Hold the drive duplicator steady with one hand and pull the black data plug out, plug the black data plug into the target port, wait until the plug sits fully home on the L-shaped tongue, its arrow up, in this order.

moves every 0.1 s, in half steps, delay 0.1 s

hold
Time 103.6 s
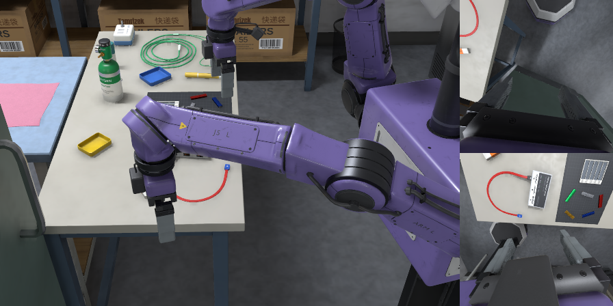C540 R492683536500600500473500596094e559597496 L466683419500600500527500404094e546633394

hold
Le496504488
Le494508480
Le492510477
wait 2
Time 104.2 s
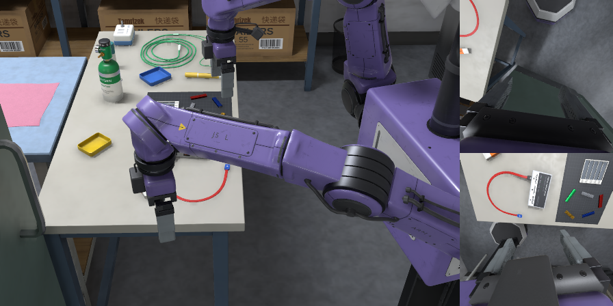C540 R492683536500600500473500596094e559597496 L466683419500600500527500404094e545634392

hold
hold
B501500495
B502500486
B503500474
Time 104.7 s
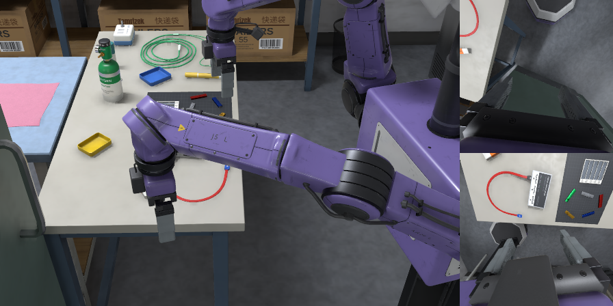C540 R492683537500600500473500596094e559597496 L466683419500600500527500404094e544635391

R502500504 B504500463
L500500504 B506500452
L500500504 B507500443
B508500435
R501500502 L501500502 B509499429
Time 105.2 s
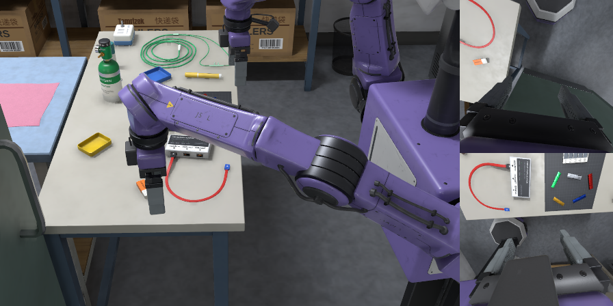C540 R504683552500600500487500599094e564597502 L461683440500600500513500401094e535635401

B510499423
L501498502 B510499420
B510499418
B510499418
B510499419
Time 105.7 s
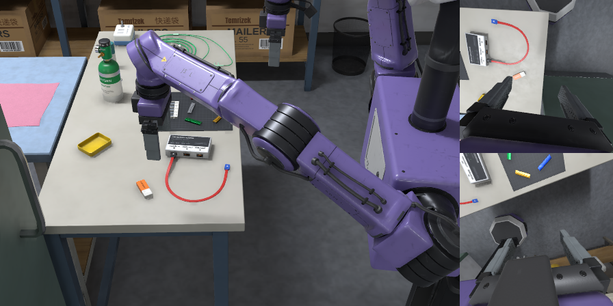C540 R532683577500600500515500599094e576597512 L459683481500600500485500401094e520635423

B509499422
L500500500 B509499427
B508499433
B508499441
R499500498 B506499449
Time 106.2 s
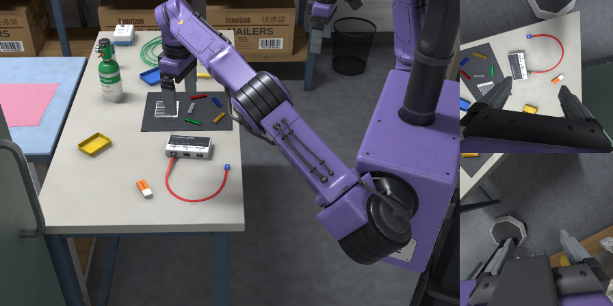C540 R568683593500600500543500590094e592597519 L470683523500600500456500410094e511635452

B505500459
B504500470
R499498498 L500498496 B503500481
R496498497 B501500491
R495498498 L495500496
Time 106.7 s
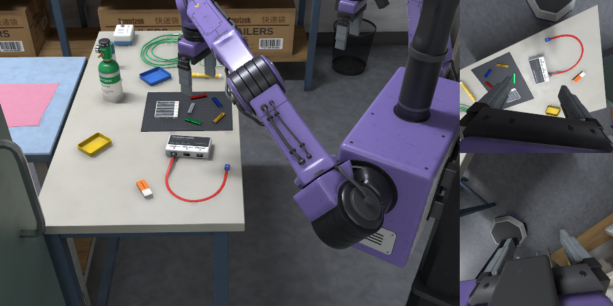C540 R582683597500600500554500584094e597597520 L478683538500600500446500416094e510635461

L498500496
hold
hold
hold
R483506498502498504500e485504497 L495504496500492500497
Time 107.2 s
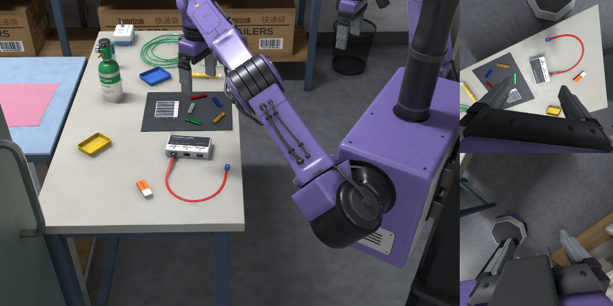C540 R582683597500600500554500584094e597597520 L478683538500600500446500416094e509634461

R460514497502496508500e467508493 L488510490500480500486
R415528493507492517500e450514490 L476520481500458500500
R380540491509488525500e456514498 L466530475500442500490
R356548486511484528500 L462536471500430500500
R354548480510484531500 L461536469500428500490
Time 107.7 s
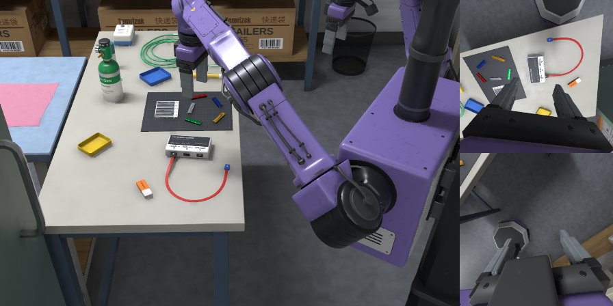C540 R569687596491600503550502587094e589599519 L474686535500600500466500406070e508633458

R357548465510484531500 L464538471500428500500
R364548448511484533500e494504506 L465540473500428500490
R375546426511484533500e502498495 L466544475500428500500
R385542407511486533500 L468548474500428500490
R399538391511486533500 L473552478500428500500
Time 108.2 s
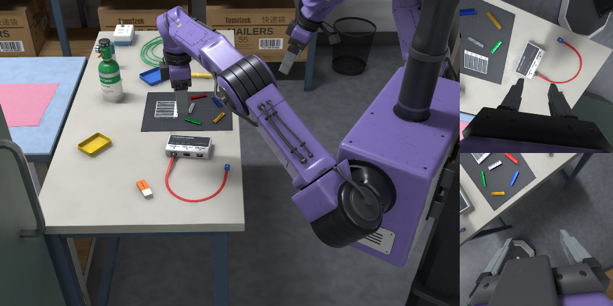C540 R537699587468594508538505593094e586601520 L465695529500600500524500403050e505632456

R409538383510484531500 L476552481501428502492
R418536383510484531500 L481552485501430502500
R423536385509484529500 L484552488500432500500
R426536385508484528500 L489554492500434500500
R427532387508484528500 L490554494500434500500
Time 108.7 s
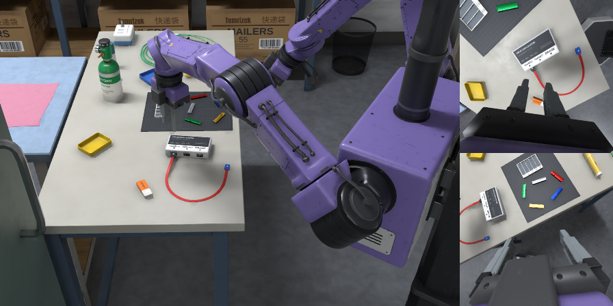C540 R516708562446583511526504597094e595600530 L460707525500600500572500431032e504634456

R419534394510486531500 L494556497500432500500
R408538399509486534500e433616613 L496560497500430500500e499522512
R408546415507488530500 L496556497500440500500e499522512
R415550439505490522500 L496546497501456502500e498518510
R439546467503494514500 L499534498501474502500
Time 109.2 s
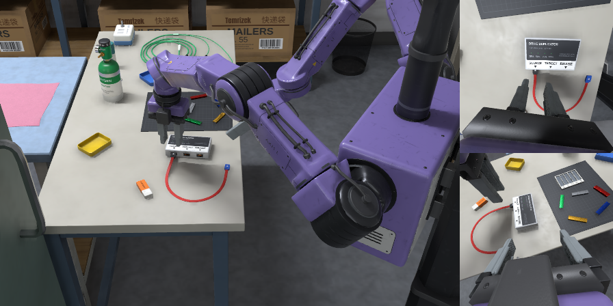C540 R497718539429569510514500599094e589621562 L459721524501600500598500478032e504638459

R461534487500496509500 L503522501
R480520497
L502504499
hold
L499500498
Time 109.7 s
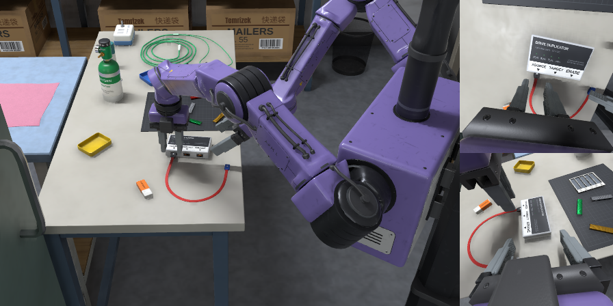C540 R488726535424565508511500599094e579631564 L459726524500600500599500489032e504640460

hold
hold
hold
R494502501 L500504500
R486508503 L498510501
R473518505 L499520503499500498500
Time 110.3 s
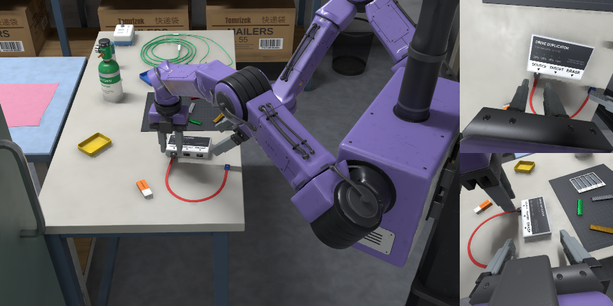C540 R487726535424564508511500599094e579631564 L459726524500600500599500489032e504640460

R463526506 L497526504
R462528505 L498532505
R468524503 L498534505
R480516501 L500528504
R488510502501500502460 L502522504
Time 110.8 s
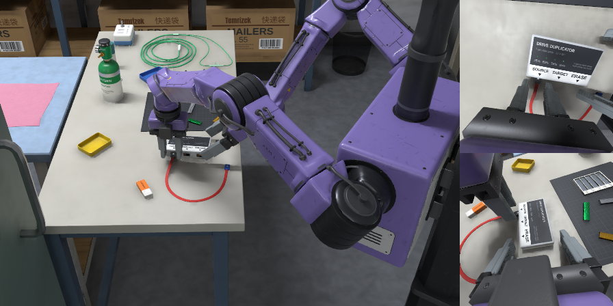C540 R480731536424565508511500599094e572636563 L458732525501600500599499489032e503645461

R494506501501500502460 L502514504
R497502499500500500460 L502510504
R500500500500500500460
R500500500500500500490
R500500500500500500490
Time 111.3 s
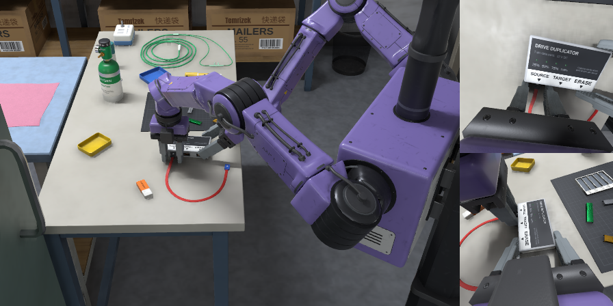C540 R478732536424564508511500599070e571638563 L458735525501600500599499489032e503648462

R500500500500500500490 L500500500498500501468
hold
hold
hold
hold
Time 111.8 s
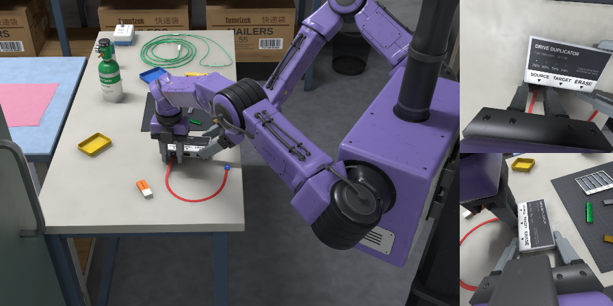C540 R478732536424564508511500599070e571638563 L458735526500600499599500489032e503648462

hold
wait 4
R500500500500502500500 L501500497
L499500494
R501500502 L498500488
R500500504500504500500 L498500483
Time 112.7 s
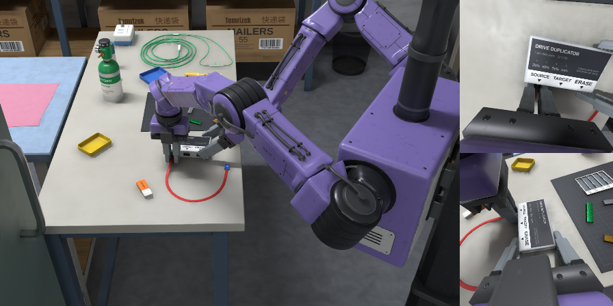C540 R478732536424564508511500599070e571638563 L458735525500600500599500489013e503648462

L499500480
L498500479
L496500475
L495500473497500499500
L499500476
